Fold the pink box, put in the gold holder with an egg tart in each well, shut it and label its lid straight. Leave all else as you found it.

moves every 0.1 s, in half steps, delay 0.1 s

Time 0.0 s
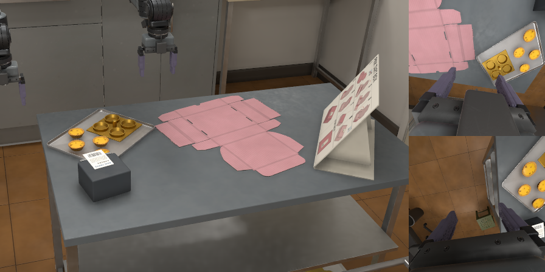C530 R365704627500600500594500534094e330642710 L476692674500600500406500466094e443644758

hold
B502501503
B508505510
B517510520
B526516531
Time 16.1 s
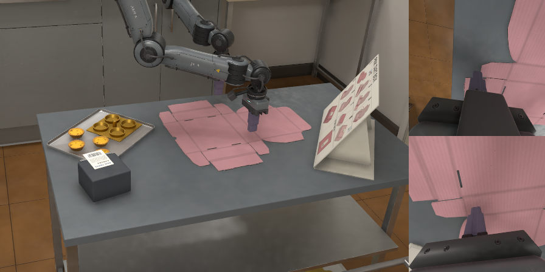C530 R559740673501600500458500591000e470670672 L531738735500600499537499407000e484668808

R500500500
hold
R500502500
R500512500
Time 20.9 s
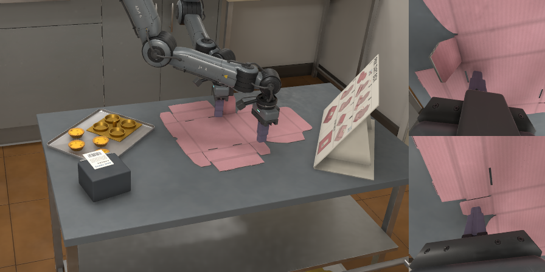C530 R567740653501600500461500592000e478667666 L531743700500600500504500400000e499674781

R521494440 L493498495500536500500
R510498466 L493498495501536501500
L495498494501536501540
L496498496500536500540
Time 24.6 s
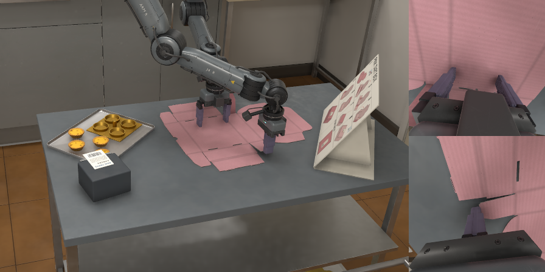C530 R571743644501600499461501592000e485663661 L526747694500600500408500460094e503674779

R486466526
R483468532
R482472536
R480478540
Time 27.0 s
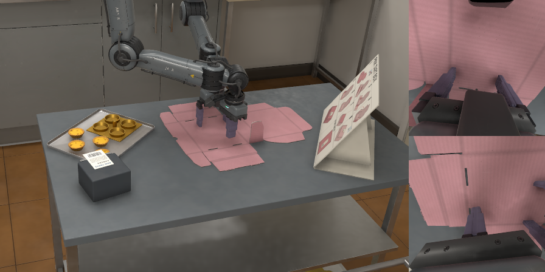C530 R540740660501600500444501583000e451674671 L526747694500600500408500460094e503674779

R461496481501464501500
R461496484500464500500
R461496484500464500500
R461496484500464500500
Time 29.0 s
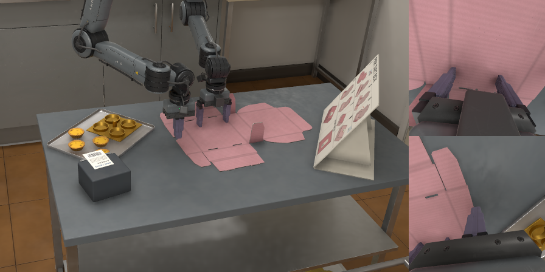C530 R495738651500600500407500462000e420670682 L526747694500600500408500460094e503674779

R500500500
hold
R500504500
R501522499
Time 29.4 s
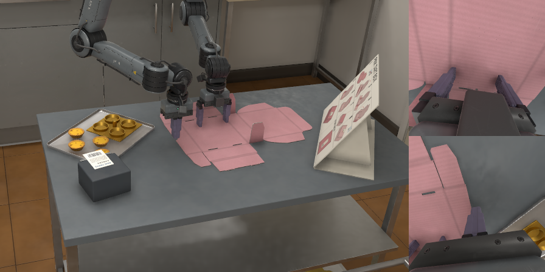C530 R494737651500600500409500459000e419670682 L526747694500600500408500460094e503674779

R502538496
R497540494
R499534496
R500526497
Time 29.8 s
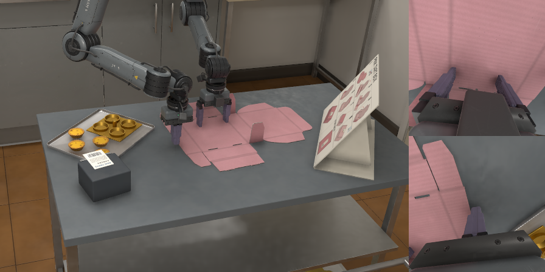C530 R494744650499600499409499460000e415669669 L526747694500600500408500460094e503674779

R501518499
R506510503
R511504506
R515504508
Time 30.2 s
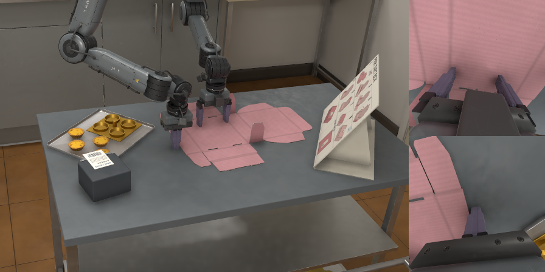C530 R494748650499600499409499460000e415668664 L526747694500600500408500460094e503674779

R521504511
hold
R514502506
R508496503
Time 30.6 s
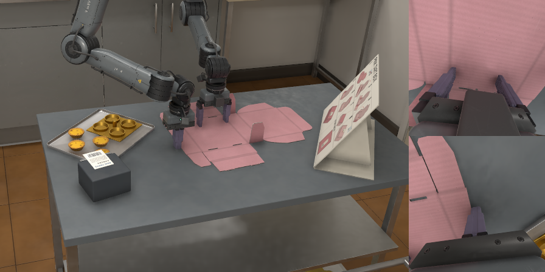C530 R495748651499600499409498460000e417669665 L526747694500600500408500460094e503674779

R508490503
R510480505
R511474506
R514472506
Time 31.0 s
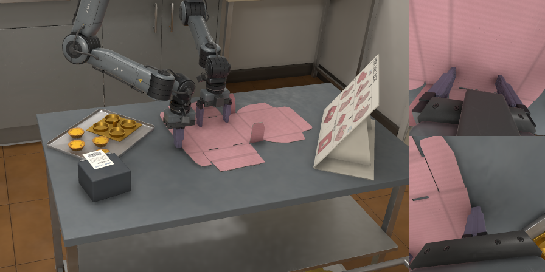C530 R496746651499600499408498460000e417669667 L526747694500600500409500459094e503674779

R517472509
R521470511
R523472514
R526476514
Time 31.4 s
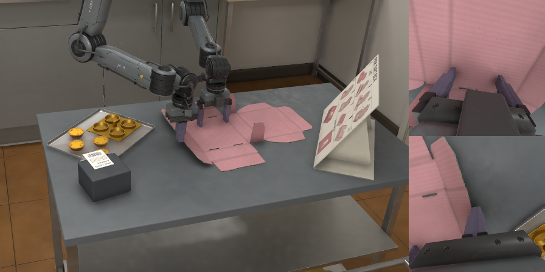C530 R498740651499600499408498460000e421671675 L526747694500600500409500459094e503674779

R529480517
R533490518
R540498520
R548506526
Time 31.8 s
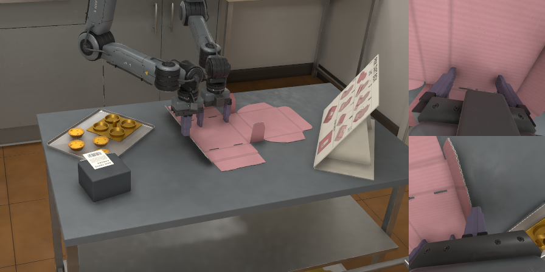C530 R502736653498600498409498460000e427672681 L526747694500600500409500459093e503674779

R558512531
R500500500500500500500 L504500502500500500500
hold
hold
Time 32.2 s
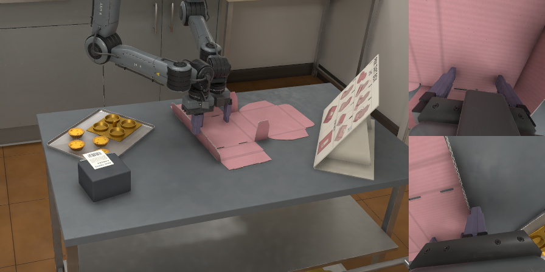C530 R509736656498600499409498459000e431673681 L527747694500600500409500459094e503674779

hold
hold
R491508490500496500500 L500494500500500500476
R481520482501490499500 L501490504
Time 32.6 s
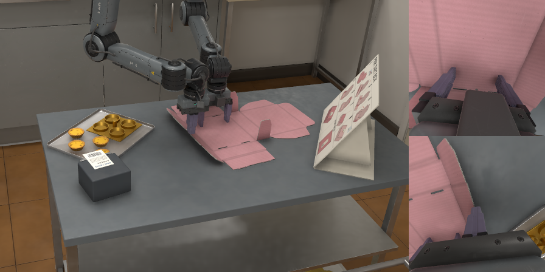C530 R506735655499600499409498459000e430672682 L527747694500600500409500459094e503674779

R488526487503490497500 L514494512500492500500
R497528497501492499500 L527502521500486500500
R504518502 L523510517
R501506501 L508516506
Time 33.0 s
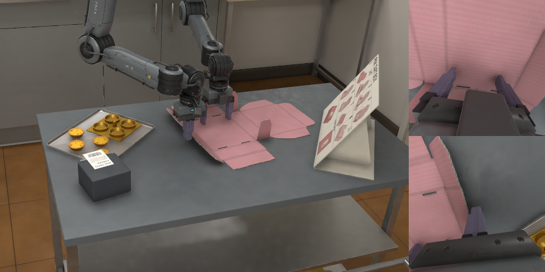C530 R504739652499600500411499454000e426672674 L528746695500600500411500455093e503674781

L500516500
L500514500
R507500502 L500516500
R514498506
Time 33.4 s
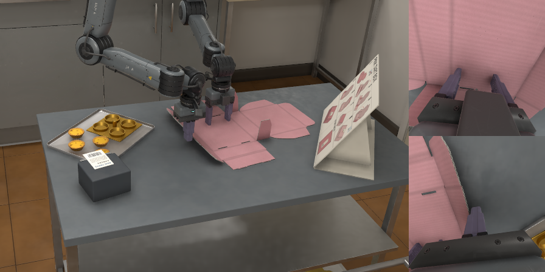C530 R504741653500600500412499453000e426672672 L531747697500600500412500453070e503674781

R518490508
R517484509
R522482512
R525484512
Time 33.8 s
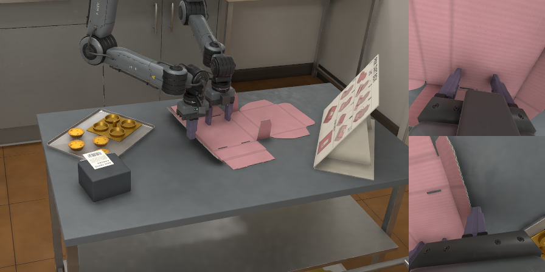C530 R507739654499600499412499453000e429673675 L531747697500600500412500453070e503674781

R530488515
R536492518
R543498523
R547502525
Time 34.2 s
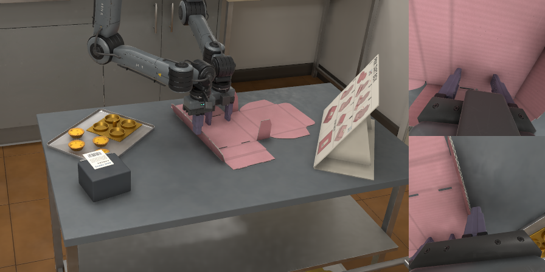C530 R512736657499600499412499453000e435673679 L531747697500600500412500453070e503674781

R546510523
R542518522
R533522518
R525524512
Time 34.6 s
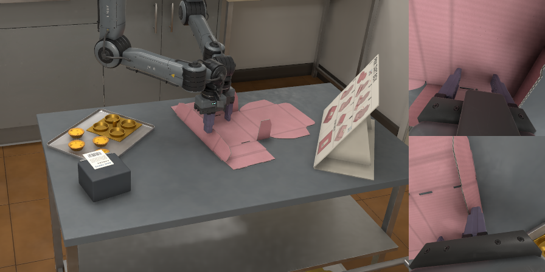C530 R522738662499600499412499453000e441674674 L531747697500600500412500453070e503674781

R517520509
R511518506
R494500497
R472482485
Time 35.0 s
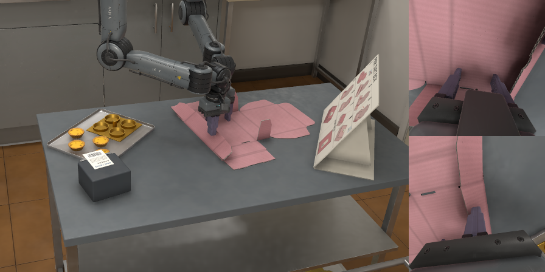C530 R524741664499600499412498453000e443674669 L531747697500600500412500453070e503674781

R443478471
R424486467 L501512501
R424496497500500500500 L515494508
R432502535 L535476517
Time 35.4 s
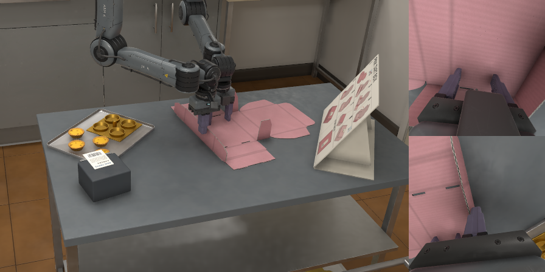C530 R514737659500600500412500453000e435674677 L531747697500600500412500453070e503674781

R443504566 L562476532
R450504576 L579490542
R456506576 L575498537
R459506570 L558500528
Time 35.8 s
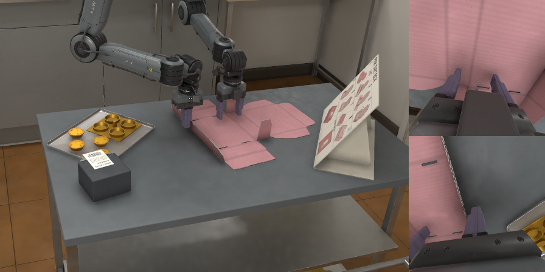C530 R501737671500600500412500453000e419670674 L543744703500600500412500453070e502674783

R465504557 L532500514
R473504544 L510500505
R485504525
hold
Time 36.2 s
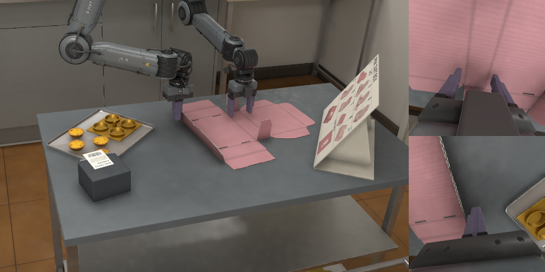C530 R493738684500600499412499453000e413667662 L551743707500600500412500453070e503674782

R501500501
hold
R500500503 L500504500
R492502518 L500512500
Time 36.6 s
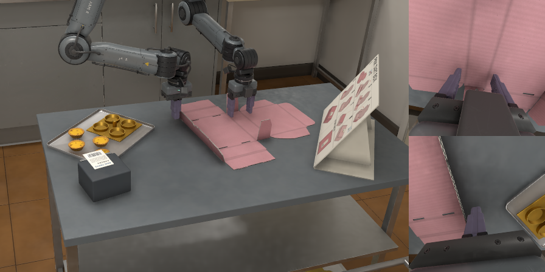C530 R492738685500600500412500453000e413667661 L551743707500600500412500453070e503674783

R486504538 L499520499
R478506550 L499522499
R475506558 L500518500
R475504556 L500514500
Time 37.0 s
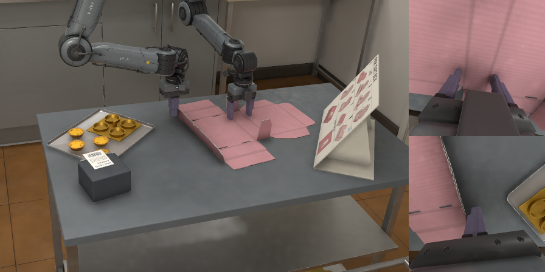C530 R489739692500600500412499453000e414666656 L551747707500600500412500453070e503674782

R481504547 L499518501
R503502536
R530500527
R548500526
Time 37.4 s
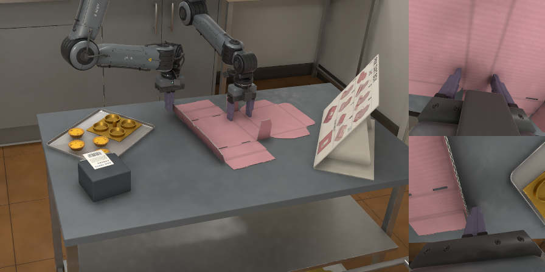C530 R486740703500600499412499453000e419667651 L551747707500600500412500453070e503674782

R559500522
R568500506
R571500486
R565498465
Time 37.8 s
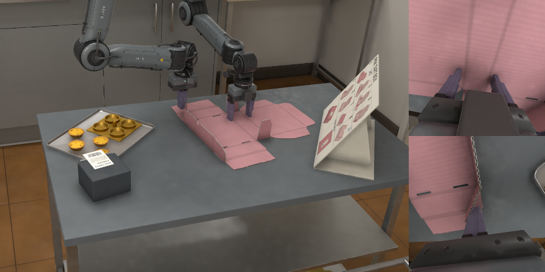C530 R499740707500600500412499453000e427671661 L551747707500600500412500453070e503674782

R557498450
R542500437
R527500429
R507500431
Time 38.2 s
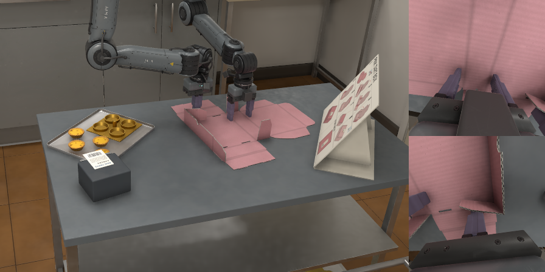C530 R511740697499600500412500453000e432673668 L551747707500600500412500453070e503674782

R491500437
R481500450
R479498462
R484498477
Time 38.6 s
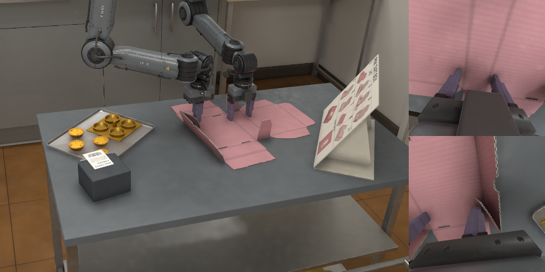C530 R511740684500600500412500453000e429672669 L551747707500600500412500453070e503674782

R493496487
R513478493
R533456491
R537444469e529500582
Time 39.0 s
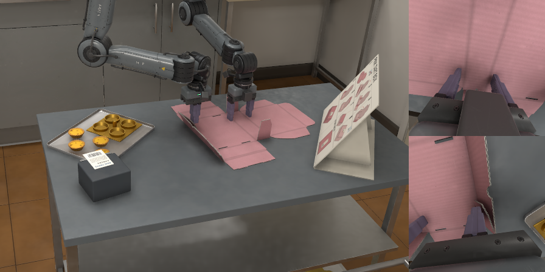C530 R510738680500600500412500453000e427672672 L551747707500600500412500453070e503674782

R525446439e532496576
R513466417e537498553
R511488406
R507498398
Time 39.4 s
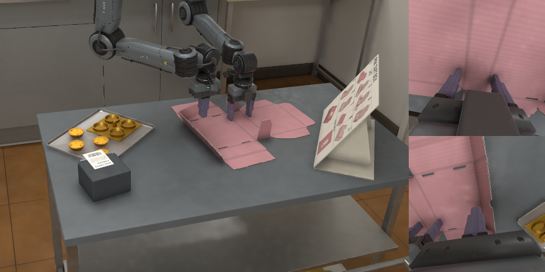C530 R516727669500600500412500453000e435672688 L551747707500600500412500453070e503674782

R509498397
R511502400
R514508403
R521520407
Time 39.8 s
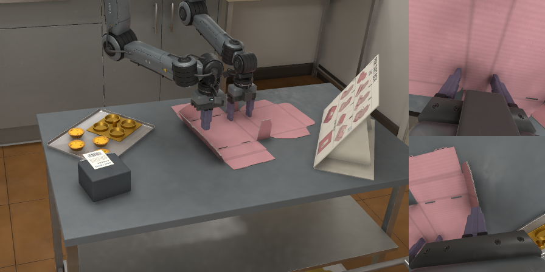C530 R518727650500600500412500453000e445673687 L551747707500600500412500453070e503674782

R528536418
R524550446
R515556475
R523538501
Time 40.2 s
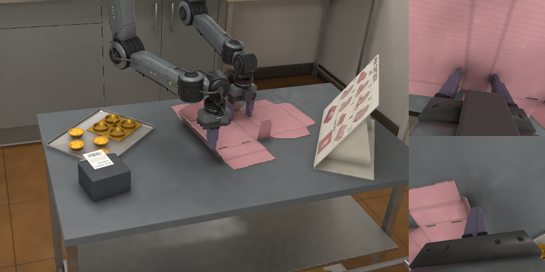C530 R523735630499600500412500453000e451674671 L551747707500600500412500453070e503674782

R540512517
R551500529
R551500538
R540500553
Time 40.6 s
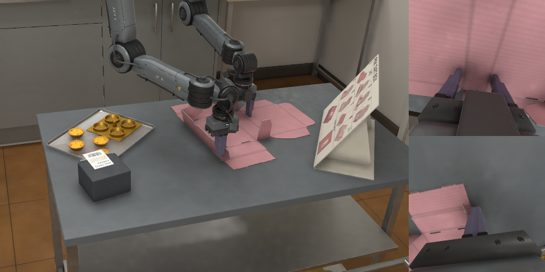C530 R531740633499600500412499453000e453673663 L551747707500600500412500453070e503674782

R528500566
R508500574
R490500575
R469500569
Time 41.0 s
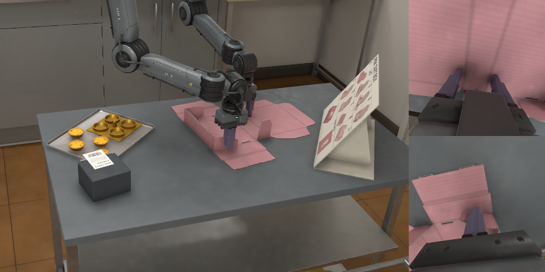C530 R537740646500600500412499453000e455673665 L551747707500600500412500453070e503674782

R456500559
R446502542
R444500525
R450500511
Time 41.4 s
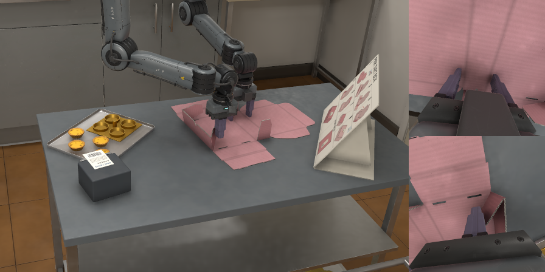C530 R529740659500600500412500453000e444674670 L551747707500600500412500453070e503674782

R460500501
R472500496
R486498497
R511480503
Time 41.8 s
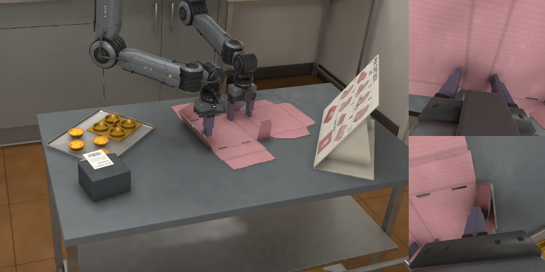C530 R520740661500600500412500453000e436674673 L551747707500600500412500453070e503674782

R532460511
R549440512
R556432508500500500540
R568444509500500500540
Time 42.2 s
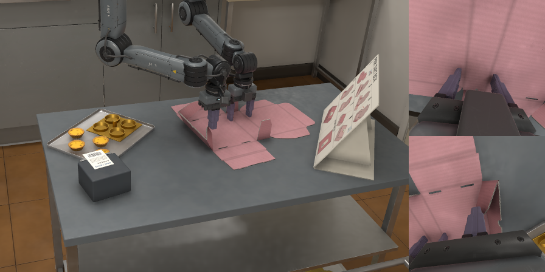C530 R526732663500600500412500453000e442674679 L551747707500600500412500453070e503674782

R580464510500500500540 L497514500500498500510
R589482514499500501540 L490494495500492500500
R588494516499500501540 L478474485500486500500
R590500518500500500540 L455472466499482499500
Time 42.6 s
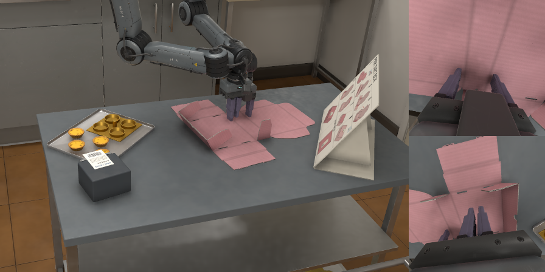C530 R543723665500600500412500453017e459673680 L550747707500600500413500451070e503674782

R590504518501500499540 L437484449499478499500
R580520516501500499540 L430494445500478500500
R563538513499500499533 L431496446500480500500
R535548506 L442496455500484500500
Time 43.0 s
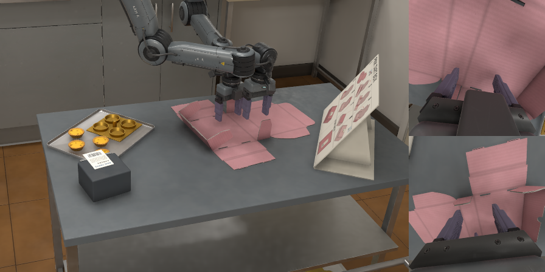C530 R562725669499600500412499453075e476668673 L538742697501600500421500438080e504674780

R513548502 L456498467500488500500
R501532501 L477500483499492501500
L493500495
hold
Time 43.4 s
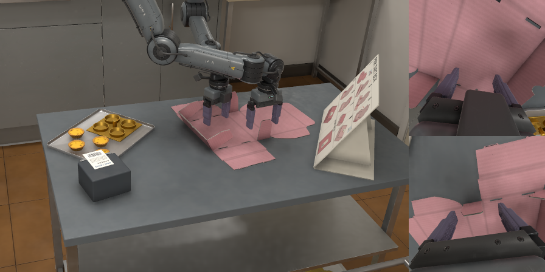C530 R567733670499600499412499453094e481665667 L528742690501600500428500431080e504674776

hold
hold
hold
R497502497 L500516500
R495504491 L499532499
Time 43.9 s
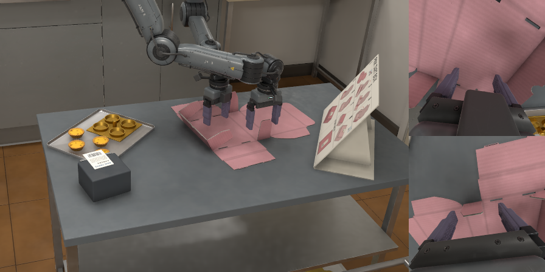C530 R567733670500600499412500453094e481665667 L528742690500600499428500431080e504674776

R495506488503498500500 L499530499
R495506488 L499520499
R492502491 L501514501
R488496492 L501514501
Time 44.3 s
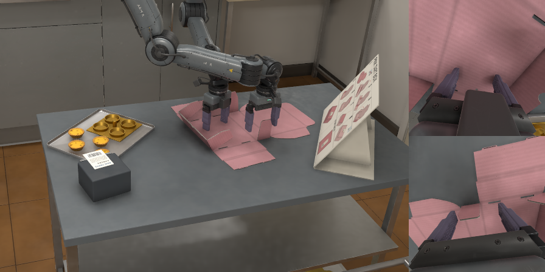C530 R566734668500600501412500452094e480666666 L528747689500600500428500431080e503674774

R482490489
R478484485
R471484483 L501514501500500500500
R465484480499500501500
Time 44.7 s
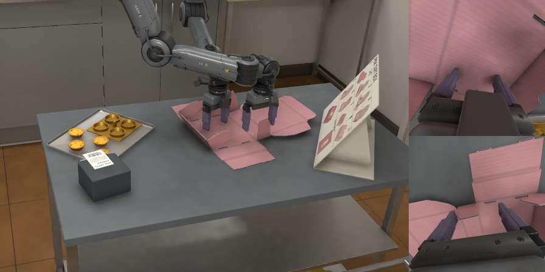C530 R563732666500600501412501452094e476667667 L528747689500600500428500431080e503674774

R458488478497500506500
R453494478495500510500
R453498478494500514500
R454504480492500518500
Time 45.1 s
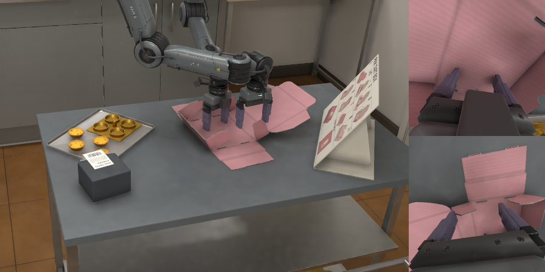C530 R556728662500600500412500452094e471670670 L528747689500600500428500431080e503674774

R457510480491500519500
R458514481489500521500
R460518483489500521500
R465522489492500518500
